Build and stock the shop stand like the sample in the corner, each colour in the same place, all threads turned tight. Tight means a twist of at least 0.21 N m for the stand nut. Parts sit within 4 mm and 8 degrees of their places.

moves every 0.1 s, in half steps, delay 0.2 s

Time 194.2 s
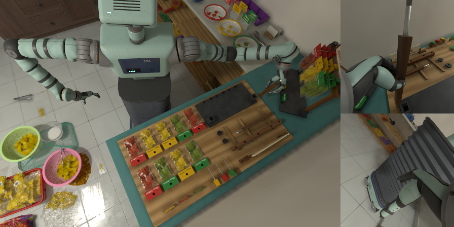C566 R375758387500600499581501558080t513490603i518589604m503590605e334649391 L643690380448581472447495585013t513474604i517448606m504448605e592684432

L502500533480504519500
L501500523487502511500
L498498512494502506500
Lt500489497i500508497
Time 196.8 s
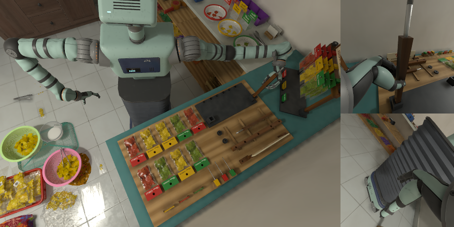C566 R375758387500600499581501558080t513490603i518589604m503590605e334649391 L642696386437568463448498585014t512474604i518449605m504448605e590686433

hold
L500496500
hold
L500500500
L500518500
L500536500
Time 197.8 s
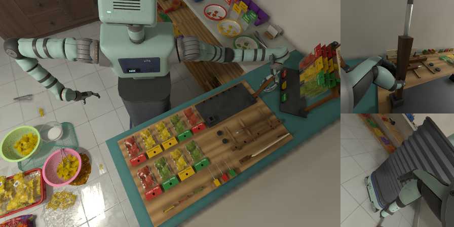C566 R375758387500600499581501558080t513490603i518589604m503590605e334649391 L642704386436567463447498585014t512474604i518449605m504448605e589690431

Lt503488496m500504499
hold
Lt502491497i500506498m500503499
Lt500497499i500502499m500501499
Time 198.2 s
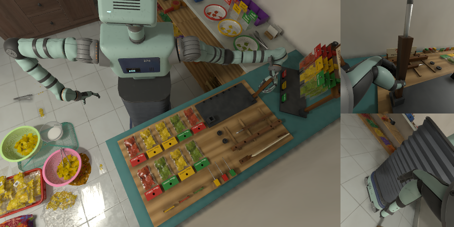C566 R375758387500600499581501558080t513490603i518589604m503590605e334649391 L642705386437568463447498585014t513475604i518449605m503448605e589690431

Lt499501500i500499500m500499500
Lt500501500m500498500
Lt500502500i500498500m500498500
Lt500502500i500497500m500497500
L502494501t500505500i500494500m500494500
L517478510t500506500i500493500m500493500
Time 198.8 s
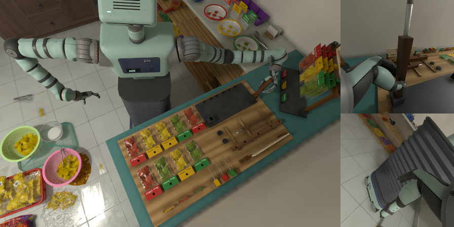C566 R375758387500600499581501558080t513490603i518589604m503590605e334649391 L642705386437568463447498585019t513477604i518446605m503445605e589690431

L533460519i500494500
L539446508506500494500
L540440490515500485500
L531442469522500478500
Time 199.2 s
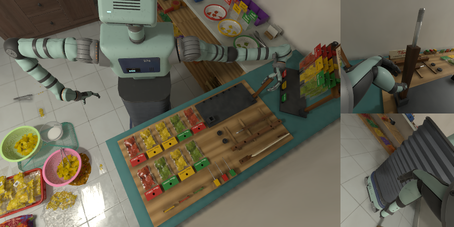C566 R375758387500600499581501558080t513490603i518589604m503590605e334649391 L649698389438569464448497585031t512483604i518439605m503439605e594681429

L517446452524498474500
L505448446523498472500e510492483
L496454442523500472500
L488460440523500472500
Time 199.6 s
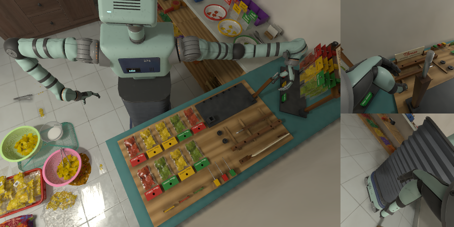C566 R375758387500600499581501558080t513490603i518589604m503590605e334649391 L654686378454587479446492584032t512483604i518439605m503438605e598674425

L480466441523500472500
L472474439521500471500
L468484438519502470500
L465500439519502470500e501510487
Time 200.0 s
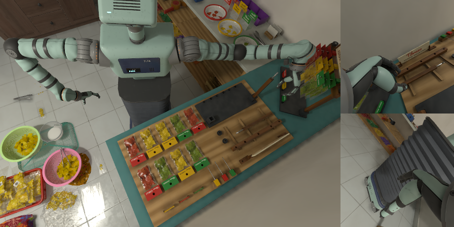C566 R375758387500600499581501558080t513490603i518589604m503590605e334649391 L650680365475597496444489582032t512483604i518439605m503438605e599673423

L465518439518502471500e498520483
L468542443515504469500
L470564451513506468500
L476584461511508472500
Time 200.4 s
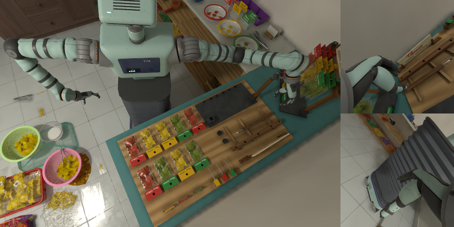C566 R375758387500600499581501558080t513490603i518589604m503590605e334649391 L644685353496600509443491582032t512483604i518439605m503438605e599677420

L483596472507508474500
L489600482504508477500e459576500
L493596492503510479500e455570502
L496578495503508483500
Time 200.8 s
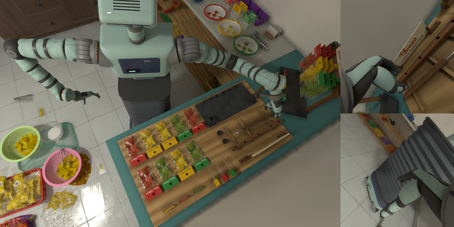C566 R375758387500600499581501558080t513490603i518589604m503590605e334649391 L641706346517597515447496585032t512483604i518438605m503438605e592692419

L498554499501506489500
L499528502
L499506502499500497500
L499498502
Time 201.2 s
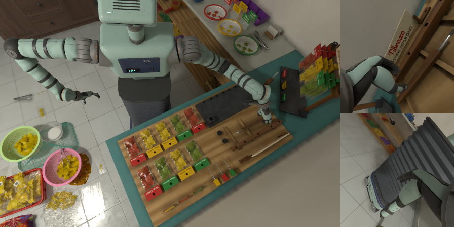C566 R375758387500600499581501558080t513490603i518589604m503590605e334649391 L641719346526595515451500587032t512483604i518438605m503438605e586699421

hold
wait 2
L501496503
L503496504
hold
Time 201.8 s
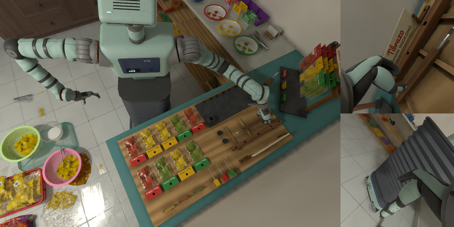C566 R375758387500600499581501558080t513490603i518589604m503590605e334649391 L641719346527595515451500587032t512483604i518438605m503438605e586700421

hold
hold
L499518502
L499538502
L499544502
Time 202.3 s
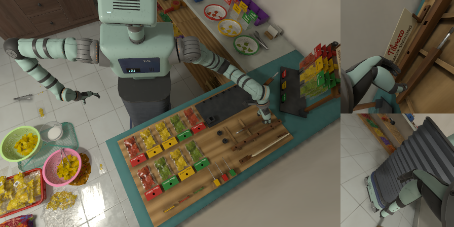C566 R375758387500600499581501558080t513490603i518589604m503590605e334649391 L641720346527595515451500587032t512483604i518438605m503438605e585700421

L499544502t500497500i500502500m500503500
L499538502t500495500i500505500m500505500
L499526502t500495500m500505500
L499512502502500501500t500495500i500505500m500505500
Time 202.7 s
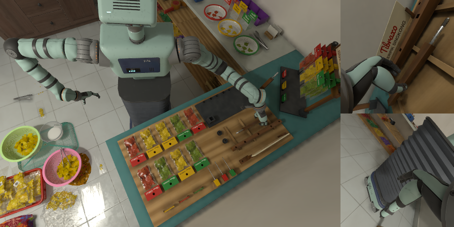C566 R375758387500600499581501558080t513490603i518589604m503590605e334649391 L641730346527595515451500587030t512482604i518439605m503440605e582704421

Lt500496500i500505500m500505500
Lt500496500m500505500
Lt500497500i500505500m500505500
L499498502498498499500t500499500i500505500m500503500
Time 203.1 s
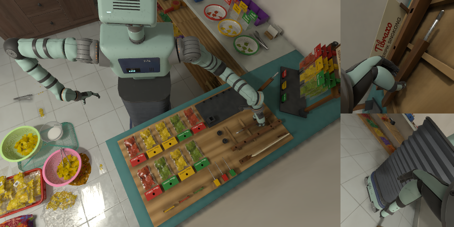C566 R375758387500600499581501558080t513490603i518589604m503590605e334649391 L641733346527595516451499587018t513476604i518446605m503446605e582704421

Li500502500m500501500
Lt501494499i500502499m500502499
Lt501489497i500504498m500503498
Lt501486496i499506498m500504498
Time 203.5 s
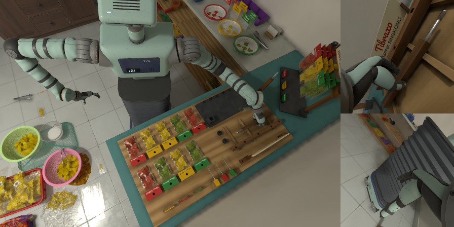C566 R375758387500600499581501558080t513490603i518589604m503590605e334649391 L641733346527595516450500587015t513476605i518448605m503448606e582704421

hold
L500486500i499508497m500505498
L500464500
L495444502498500503500
L487430502495502509500
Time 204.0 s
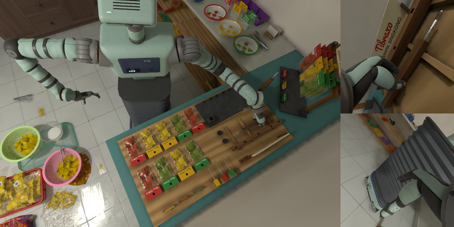C566 R375758387500600499581501558080t513490603i518589604m503590605e334649391 L641730346527595516450500587013t513474604i517448605m503448605e583703421

L476434502489502515500
L461452501484500525500e502496508
L452464500481500530500
L449468501480500532500
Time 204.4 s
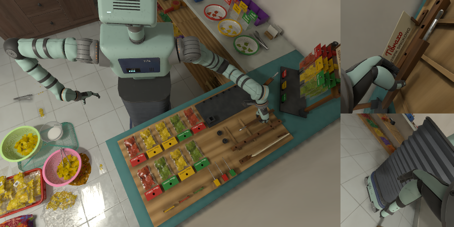C566 R375758387500600499581501558080t513490603i518589604m503590605e334649391 L636718346519598509451501587013t513474604i517449605m503448605e585700423

L450468504480500532500
L450470504480500532500
L448470503480500535500
L448468503480500535500
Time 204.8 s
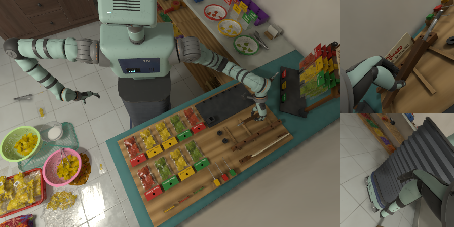C566 R375758387500600499581501558080t513490603i518589604m503590605e334649391 L625712345495600494450503587013t513474604i517449605m503448605e584699427

L448470503481502533500
L448472503481502533500e485508515
L448472503480500535500
L448472503480500535500
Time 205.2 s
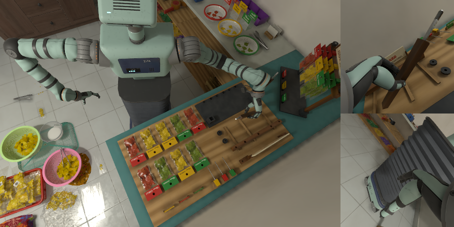C566 R375758387500600499581501558080t513490603i518589604m503590605e334649391 L612705345471594481450502587013t513474604i517449605m503448605e582700431

L449474506481502533500
L449474506480502535500
L448476503482502536500e475520511
L445476504483502534500e472524509
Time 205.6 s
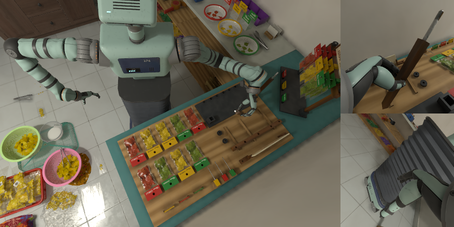C566 R375758387500600499581501558080t513490603i518589604m503590605e334649391 L600699345449580468450502587013t513474604i517449605m503448605e578702435

L445476504483500534500e467524509
L445478504483500534500
L442482504481502533500
L438484504481502533500
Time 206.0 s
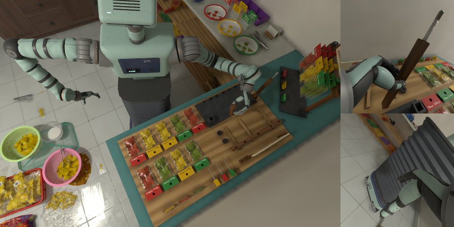C566 R375758387500600499581501558080t513490603i518589604m503590605e334649391 L587694346430559459450501586013t513474604i517449605m503448605e570707437

L443486503485502531500
L457492503489502524500e461522501
L473494503494502515500e471516498
L488496500e489506499
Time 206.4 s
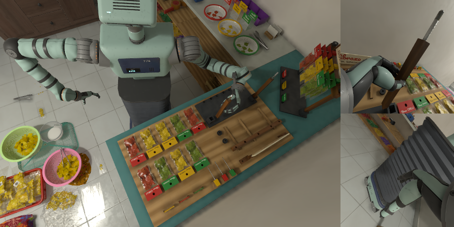C566 R375758387500600499581501558080t513490603i518589604m503590605e334649391 L574690346419536454450500587013t513474604i517449605m503448605e560713438

hold
hold
L502498501
hold
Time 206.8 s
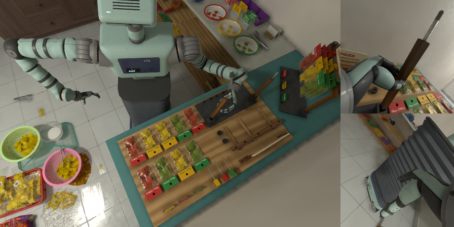C566 R375758387500600499581501558080t513490603i518589604m503590605e334649391 L572690346417531454451499587013t513474604i517449605m503448605e559714438

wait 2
Lt500488496i500507498
L502498501
hold
L500498500
hold
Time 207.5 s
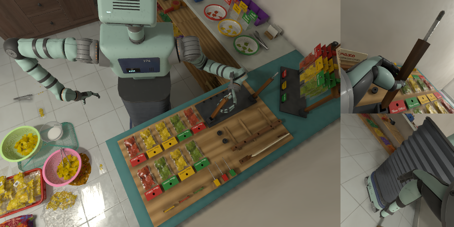C566 R375758387500600499581501558080t513490603i518589604m503590605e334649391 L572690346417531454451499587013t512474604i517448605m503448605e559713438

hold
L499512502498498499500
L497524501498496499500
L497524501
L499518502
